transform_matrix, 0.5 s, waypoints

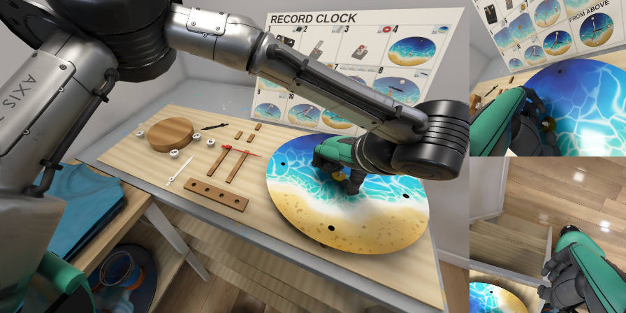R 338 -346 117, 40 82 -40, -17 -37 -92, 14, tips 15 32 125, 21 62 126, 4 62 126, -12 61 122, -28 64 109. L 494 -43 31, 1 -1 -100, -85 -53 0, 20, tips 17 -22 106, 17 -71 107, 7 -43 74, -10 -40 66, -22 -39 59. Base. Head 23 32. Camera 191 35 370, 62 33 -71, 38 -92 -10
right matrix: 0.900 -0.166 0.404 0.338 -0.436 -0.366 0.822 -0.346 0.011 -0.916 -0.402 0.117; gripper: 0.014; thumb: 0.015 0.032 0.125; index: 0.021 0.062 0.126; middle: 0.004 0.062 0.126; ring: -0.012 0.061 0.122; little: -0.028 0.064 0.109
left matrix: 0.529 -0.849 0.007 0.494 -0.849 -0.529 -0.013 -0.043 0.015 0.001 -1.000 0.031; gripper: 0.020; thumb: 0.017 -0.022 0.106; index: 0.017 -0.071 0.107; middle: 0.007 -0.043 0.074; ring: -0.010 -0.040 0.066; little: -0.022 -0.039 0.059
base: 0.000 0.000 0.000
head: 0.399 0.559

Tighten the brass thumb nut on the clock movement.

right matrix: 0.900 -0.166 0.404 0.338 -0.436 -0.365 0.822 -0.346 0.011 -0.916 -0.401 0.116; gripper: 0.015; index: 0.021 0.062 0.125
left matrix: 0.999 0.040 -0.003 0.490 0.040 -0.999 -0.010 -0.045 -0.003 0.010 -1.000 0.030; gripper: 0.021; index: 0.016 -0.071 0.108; middle: 0.007 -0.043 0.073; ring: -0.010 -0.040 0.065; little: -0.021 -0.040 0.060
